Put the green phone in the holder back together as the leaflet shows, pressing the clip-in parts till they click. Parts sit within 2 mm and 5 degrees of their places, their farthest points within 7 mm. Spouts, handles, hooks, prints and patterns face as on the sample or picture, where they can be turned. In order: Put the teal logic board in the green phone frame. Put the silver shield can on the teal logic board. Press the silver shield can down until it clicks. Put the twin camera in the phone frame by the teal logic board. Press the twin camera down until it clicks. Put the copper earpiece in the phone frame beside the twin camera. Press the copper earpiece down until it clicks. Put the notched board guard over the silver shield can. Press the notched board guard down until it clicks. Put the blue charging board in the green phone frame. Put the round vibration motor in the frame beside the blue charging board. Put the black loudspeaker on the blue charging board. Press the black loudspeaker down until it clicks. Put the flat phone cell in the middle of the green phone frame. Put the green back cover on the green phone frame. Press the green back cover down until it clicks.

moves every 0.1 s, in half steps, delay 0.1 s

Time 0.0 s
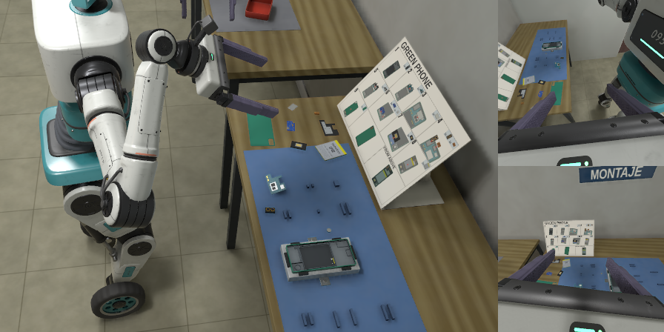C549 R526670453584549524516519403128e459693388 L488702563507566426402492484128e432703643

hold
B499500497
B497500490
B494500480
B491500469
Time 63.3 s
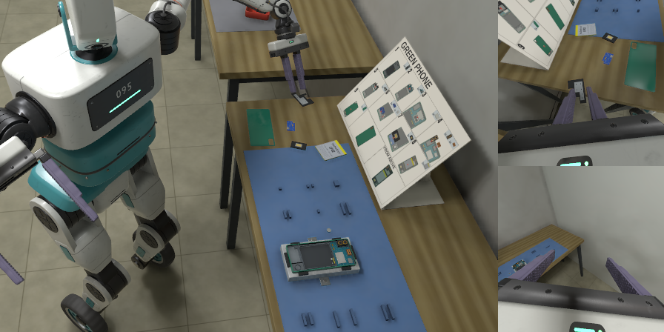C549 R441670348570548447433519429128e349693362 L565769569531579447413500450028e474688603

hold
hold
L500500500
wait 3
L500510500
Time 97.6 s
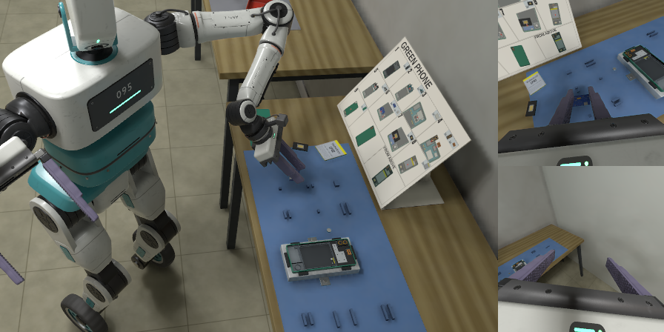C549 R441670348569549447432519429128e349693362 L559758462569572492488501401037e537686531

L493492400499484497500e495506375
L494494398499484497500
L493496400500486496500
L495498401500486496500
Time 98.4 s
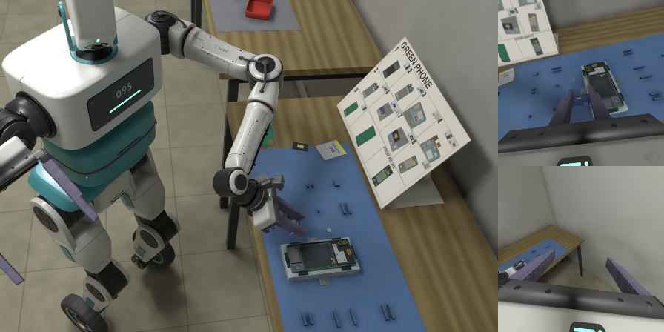C549 R441670348569549447432519429128e349693362 L557757419573568510512501401037e522693481

L500518448498494495500
L502518468499496497500
L502516486
L502510494
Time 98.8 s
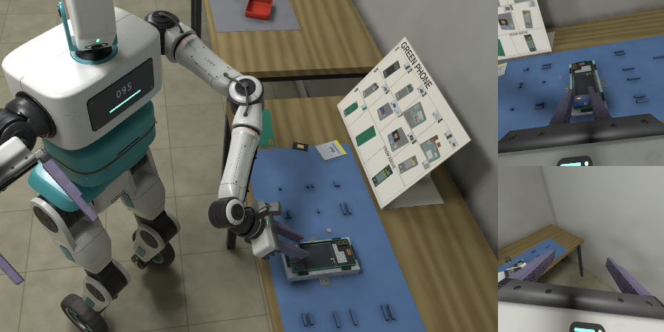C549 R441670348570549447432519429128e349693362 L556761410573567514518501402037e515697472

hold
hold
hold
hold
hold
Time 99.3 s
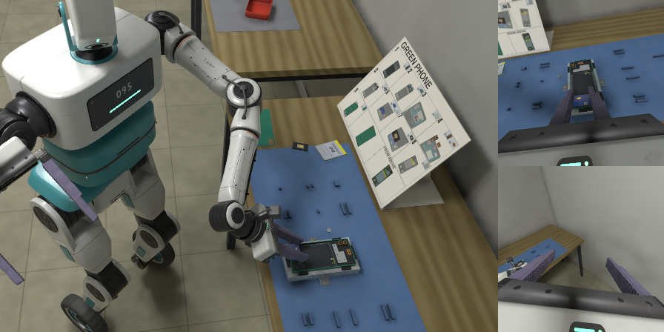C549 R441670348570549447433519429128e349693362 L557762409573567513517501401037e515697473

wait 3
L500502500498498499500
L498506499
L498510499500498500500
L499508502
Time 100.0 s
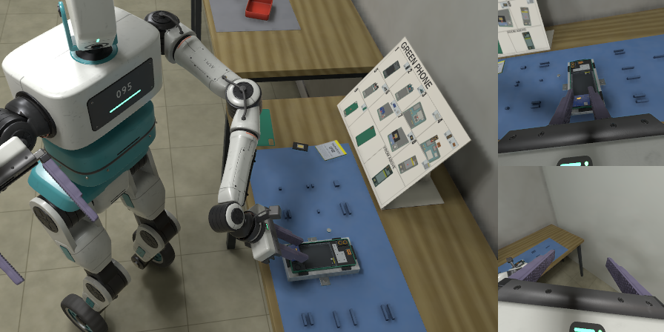C549 R441670348570549447433519429128e349693362 L556763409573566514518500402037e514698472

L497508501
L496506498
L498504499
hold
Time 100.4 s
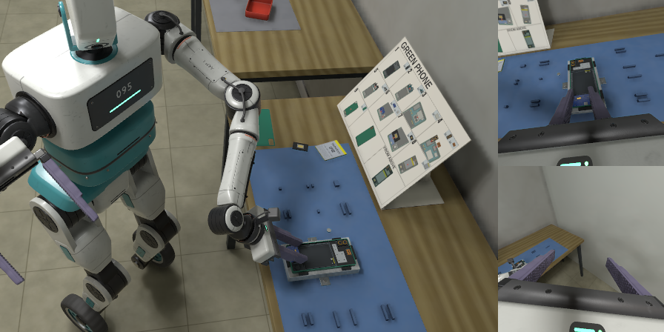C549 R441670348570549447433519429128e349693362 L556764409573566514519500402037e514699472

hold
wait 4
L500500500500498500505
hold
hold
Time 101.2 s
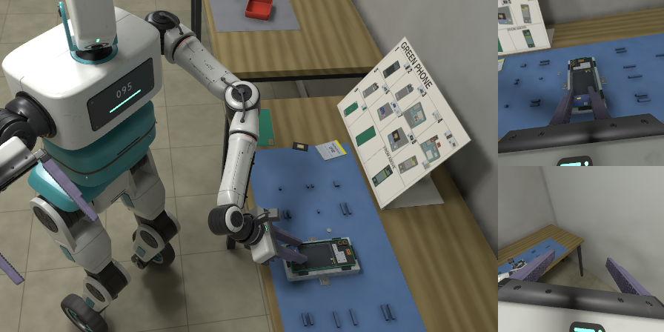C549 R441670348570549447433519429128e349693362 L556764409573566514519500402042e514699472

hold
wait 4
L504490502500504500481
L507482505500510500500
L514480512500518500500
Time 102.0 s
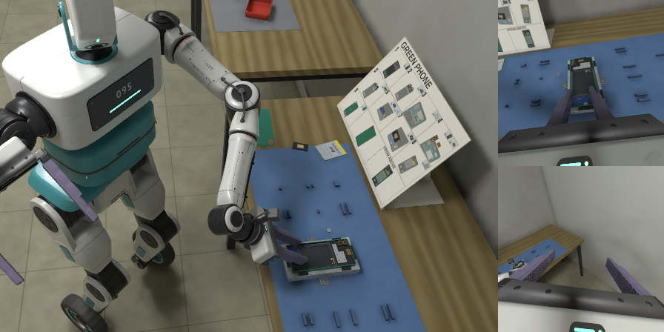C549 R441670348570549447433519429128e349693362 L556763410574566513517500401042e516697474

L522484520500524500500
L527488524499530502500
L529492525501536503500
L530496527501538503500
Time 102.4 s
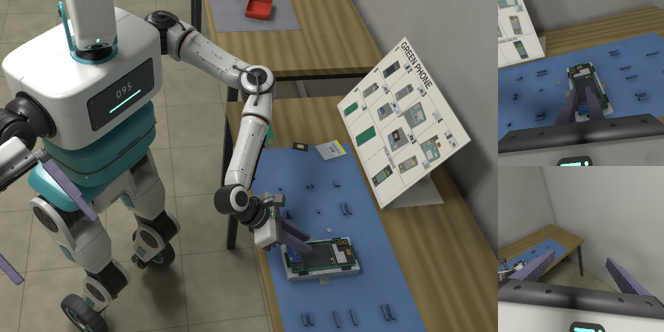C549 R441670348570548447433519429128e349693362 L561760414574567497497500400023e527692488

L528500527501536503500e538476581
L528500527501536503500
L528502527501536503500
L528504527501536503500
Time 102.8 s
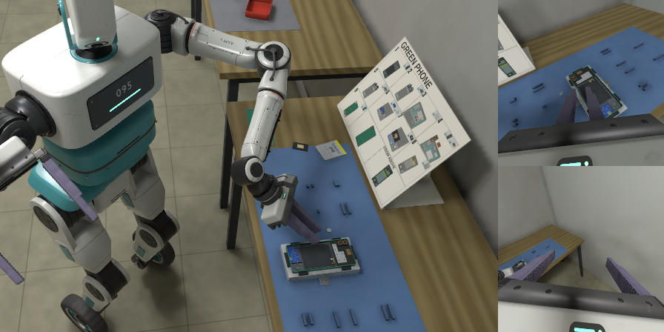C549 R441670348570548447433519429128e350694362 L567760420570568477469500405023e535688507

L528506527501536503500
L528510527501536503500
L528510527499536502500
L526514526501536503500
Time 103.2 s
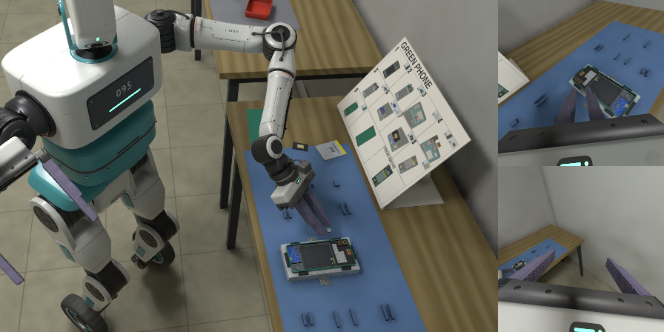C549 R441670348570548447433519429128e350694362 L574761426560569460444500417023e537687525

L523516522501532503500
L521516517500526500500e497496538
L515518515500520500500e497492523
L509518510502512501500e498502514
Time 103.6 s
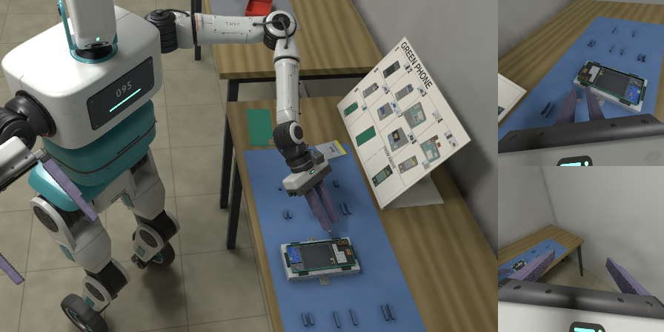C549 R441670348570549447433519429128e349693362 L578765430549570448427500432023e537687534

L505516504502506501500e500506506
L502512501500504500500e500500500
hold
hold
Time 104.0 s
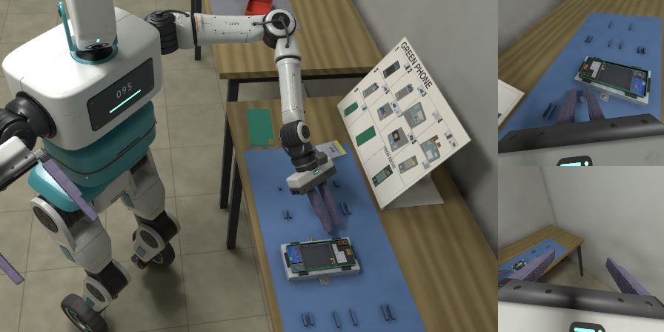C549 R441670348570548447433519429128e349693362 L580768431546570445423500436023e537687535

hold
hold
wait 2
L500510500
L500520500
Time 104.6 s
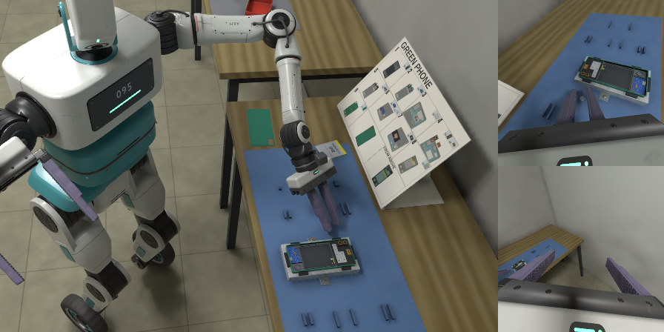C549 R441670348570549447433519429128e349693362 L580768431546570446423500436023e537688534

L500522500
L500518500
L500508500499500502500
hold
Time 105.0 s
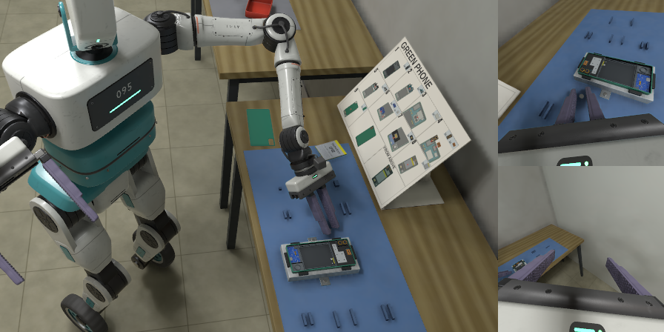C549 R441670348570549447433519429128e349693362 L579772431545571445423500436023e537690534

hold
hold
L500500500500500500487
hold
hold
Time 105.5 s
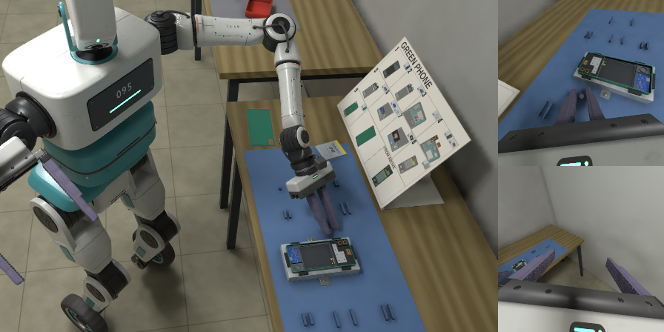C549 R441670348570549447433519429128e349693362 L580772431545571445423500436011e537690534

hold
hold
hold
L499488497
L496474494
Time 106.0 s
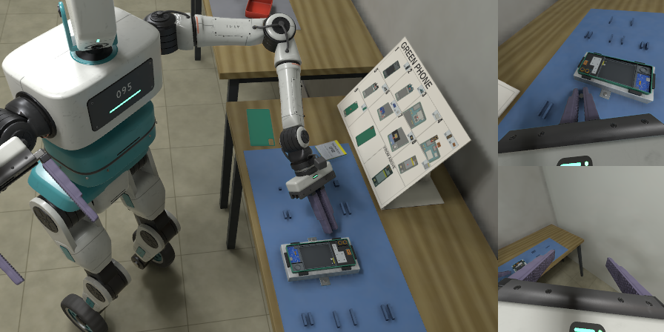C549 R441670348570549447433519429128e349693362 L579771431545571445423499436011e537689534

L486460481
L473450465
L460452445e500472457
L450458432e499476444
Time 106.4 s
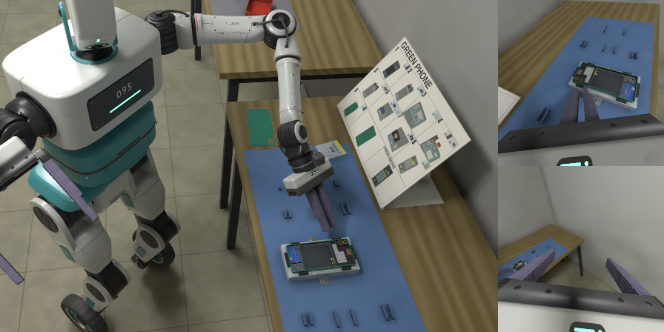C549 R441670348570548447433519429128e349693362 L574761424545571445423500436011e537684530

L442470425e498488432
L442482425e495494429
L447496429e492502425
L451506435e489508431
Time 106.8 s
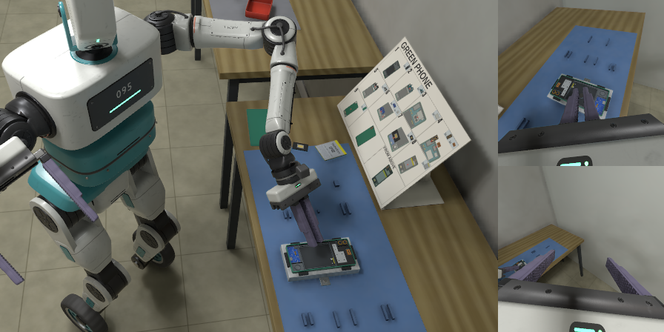C549 R441670348570549447432519429128e349693362 L562757407545571446423500436011e536683514

L462518450
L473524465
L486524481
L495518491
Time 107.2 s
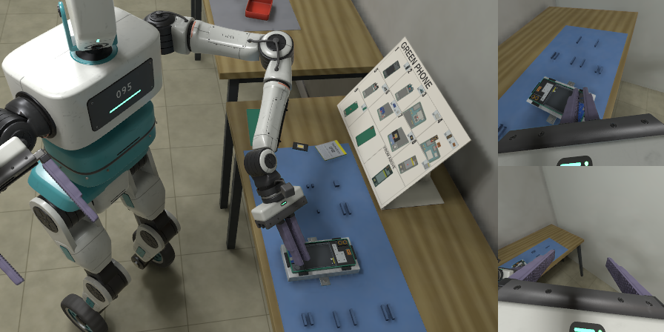C549 R441670348570549447433519429128e349693362 L555762399545571446423500436011e534686505

L497512497500500500500
L498504499
hold
hold
hold
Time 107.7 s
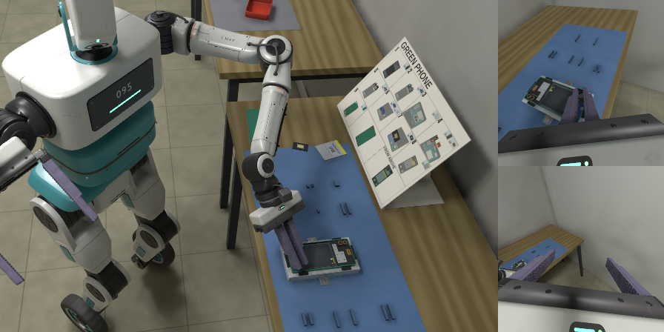C549 R441670348570549447433519429128e349693362 L555763399545571446423500436011e534687505

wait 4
L500502500
L499506502
L499508502
L500506500
L500504500
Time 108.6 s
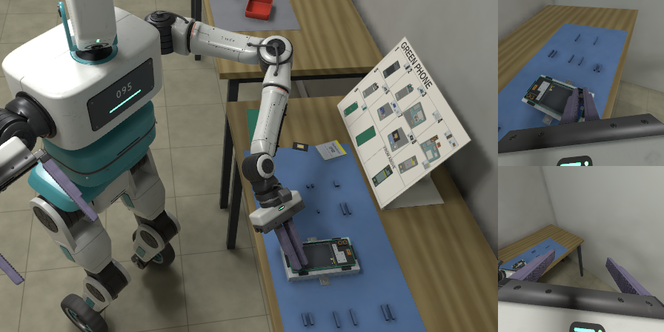C549 R441670348570549447433519429128e349693362 L555764399545571446423500436011e534688505

L498502499
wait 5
L500500500500500500505
hold
hold
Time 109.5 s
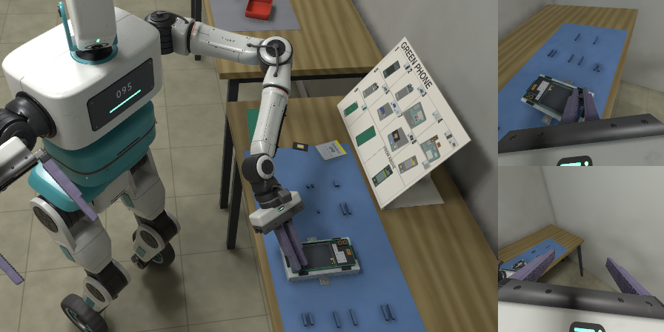C549 R441670348570549447433519429128e349693362 L555764399545571446423500436011e534688505

hold
hold
hold
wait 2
L497500518503500503500
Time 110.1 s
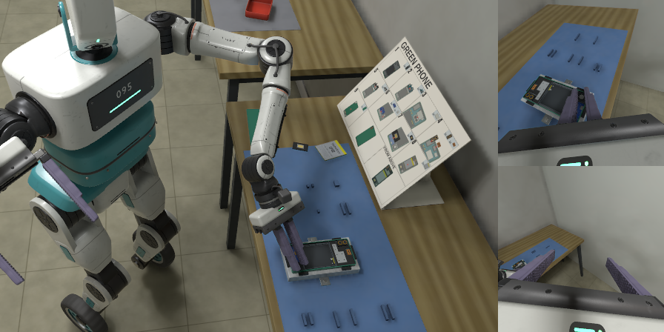C549 R441670348570549447433519429128e349693362 L555764399545571446423500436016e534688505

L495500535509500506500
L494498541510500506500
L495500539508500507500
L497502523e502488512
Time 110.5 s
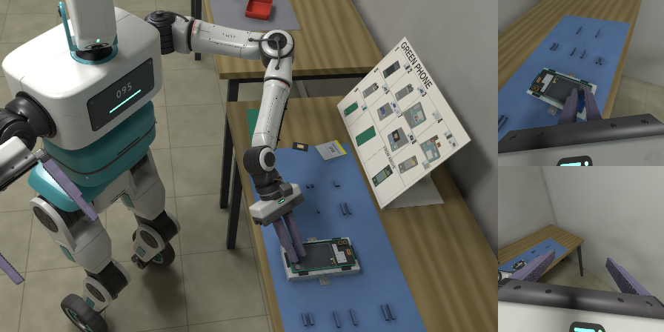C549 R441670348570548447433519429128e349693362 L554764407542576450423500436016e535685510

L500500506
hold
L500500500502500501483
hold
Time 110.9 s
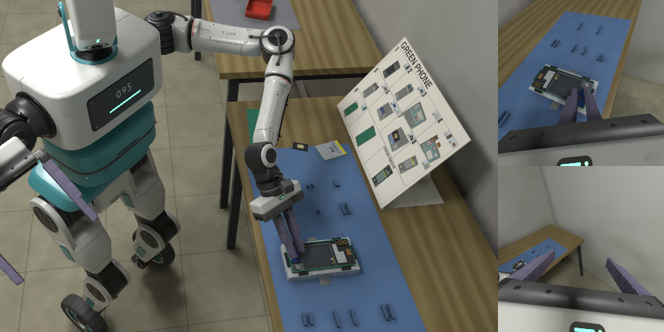C549 R441670348570549447433519429128e349693362 L553764408541577450423500436016e535684510

L500500500
hold
L500502500
L500510500
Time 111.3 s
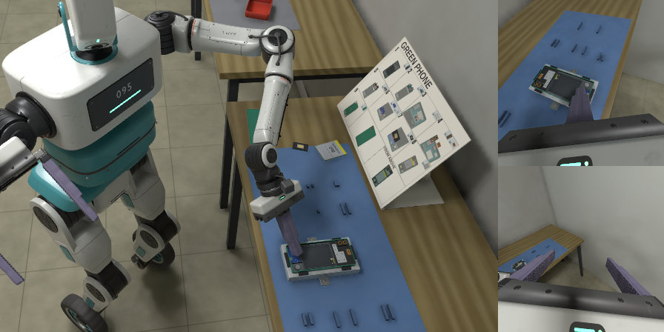C549 R441670348570549447433519429128e349693362 L553764408541577451423500436000e535684510

L500516500
L500512500500498500500
L503504499
L504502500500498500500
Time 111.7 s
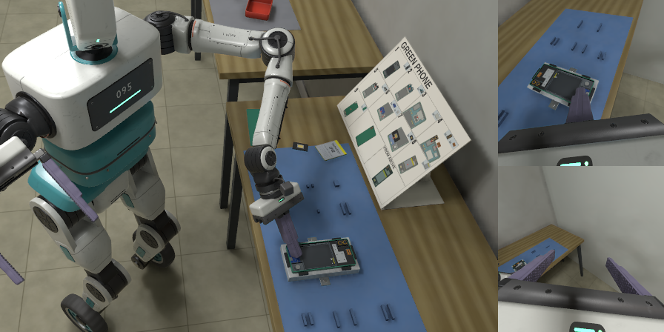C549 R441670348570548447433519429128e349693362 L554766408542577451424500435000e535685510

L504502500500496500500
hold
L504504500500498500500
L504504500500498500500
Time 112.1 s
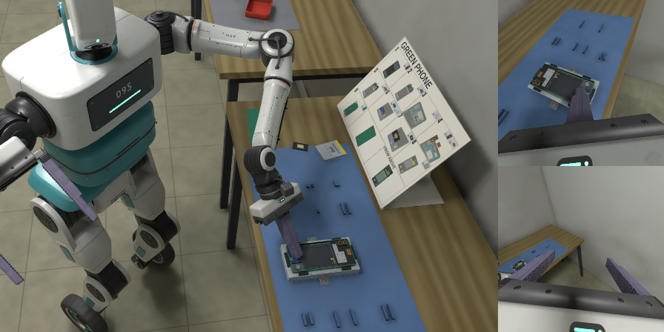C549 R441670348570548447433519429128e349693362 L554766408542576452425500434000e535686509

L504502502
L504492502
L504480502500500500540
L498480499500500500500
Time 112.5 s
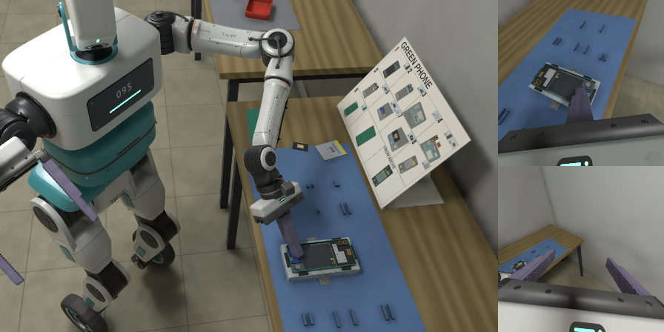C549 R441670348570549447433519429128e349693362 L555764408543577452425500433000e535685510

L494488500
hold
hold
hold
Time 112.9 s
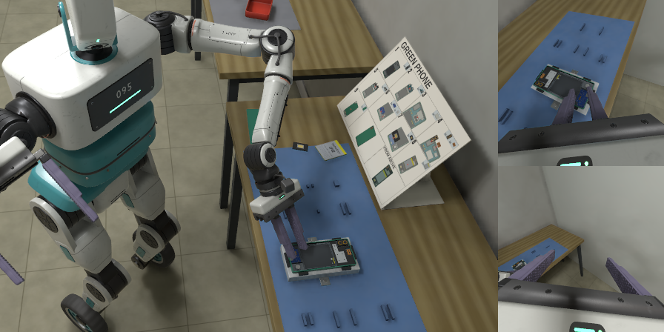C549 R441670348570549447433519429128e349693362 L554763408543577452426500433040e535684510

hold
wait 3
L501488509500498500500
L502478520500496500500
L505474545500492500500e504474538
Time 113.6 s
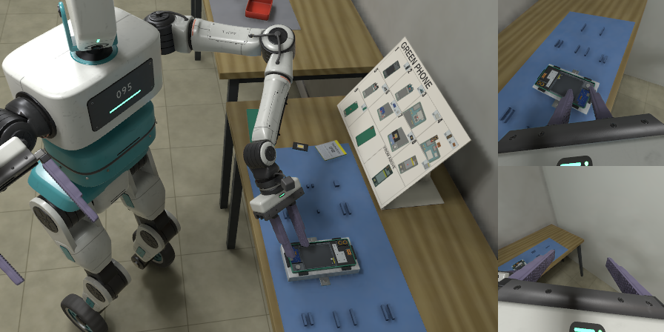C549 R441670348570549447433519429128e349693362 L554761409543577452426500432040e535683510

L511476574500486500500
L513480594502482501500
L513488605502480501500
L514492609502478501500e499494582
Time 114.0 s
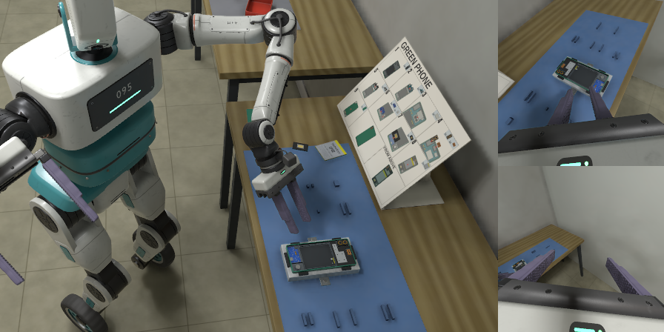C549 R441670348570548447433519429128e349693362 L556756429549577458436500424040e536679527

L515498612502478501500e494494584
L516500610501478503500e489498586
L516504610501478503500e484506586
L514504609502478501500e480510587
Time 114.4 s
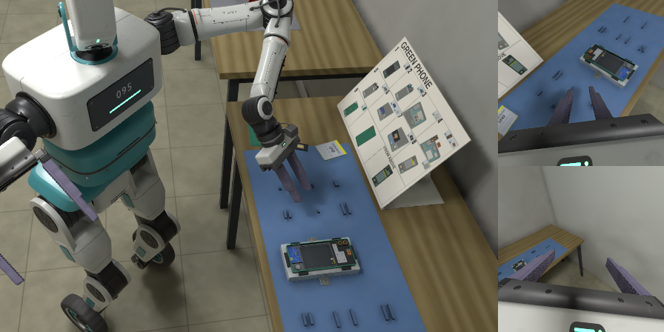C549 R441670348570548447433519429128e349693362 L559756450554577466447499415040e535679541

L513508611502478501500e473514586
L515510612502478501500e466518588
L516512610502480501500e460522583
L514516609502480501500
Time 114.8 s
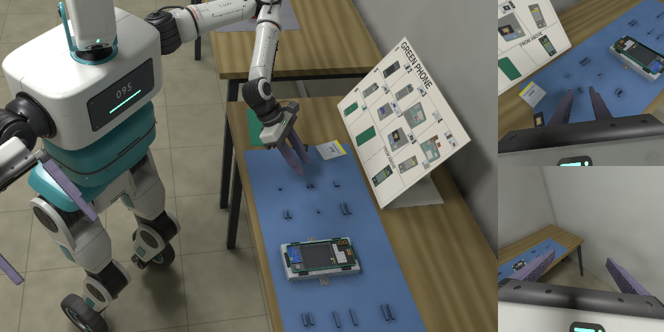C549 R441670348570549447433519429128e349693362 L563758478558578476463499407040e526683566

L513518607502478501500
L512522602501480503500
L512524591502482501500
L508526575502484501500
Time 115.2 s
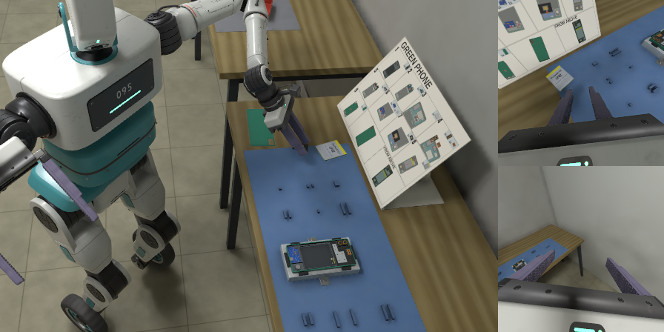C549 R441670348570548447433519429128e349693362 L565762500560578485477499403040e514690582

L507526557502488501500
L505524535
L502522516500498500500
L502512505500498500500
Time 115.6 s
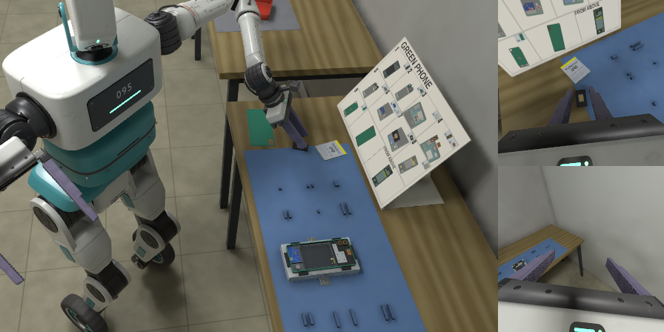C549 R441670348570548447433519429128e349693362 L566768509561579489483500402040e509693586

hold
hold
hold
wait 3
L500510500
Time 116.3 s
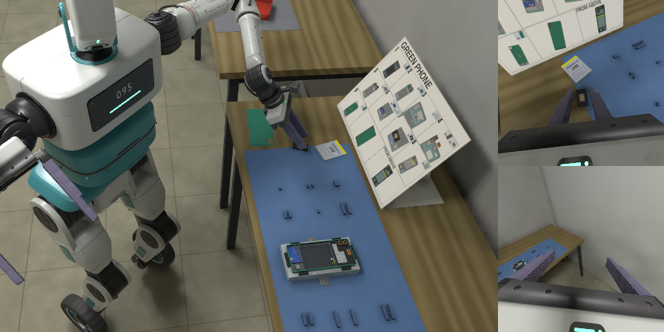C549 R441670348570549447433519429128e349693362 L566768509561579490483500401040e510693586

L497520501
L499522502
L500516500
L500510500
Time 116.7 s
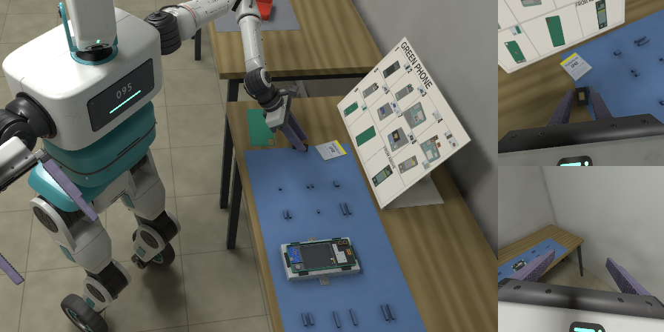C549 R441670348570549447433519429128e349693362 L566772509561579490483500401040e511693585

hold
hold
L500500500500500500487
hold
hold
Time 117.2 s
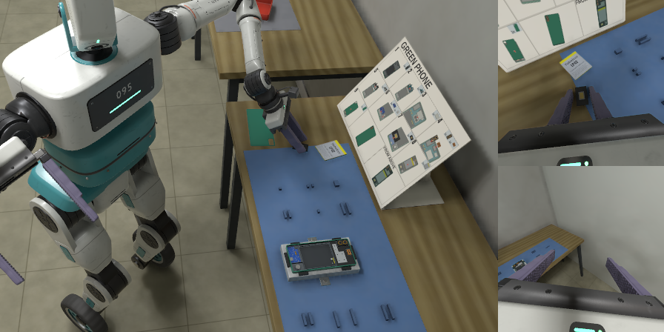C549 R441670348570549447433519429128e349693362 L566773509561579490483500401034e511693585

hold
hold
hold
L499488491500502500500
L498476480500506500500
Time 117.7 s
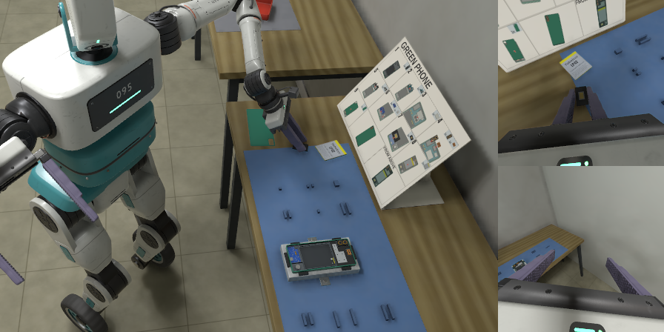C549 R441670348570549447433519429128e349693362 L566772509561579489483500402029e511693585

L496468457500514500500
L492466436500522500500
L488470417500528500500
L488474407500532500500
